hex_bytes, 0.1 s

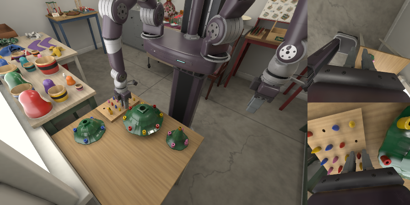R -172 613 595, 0 100 0, 76 0 -65, 22. L 381 378 363, -1 100 1, -57 0 -82, 22. Base. Camera 1429, 1 70 71, 100 -1 0

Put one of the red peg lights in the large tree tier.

7FC804806804807800E77800800800800800800C48800800800
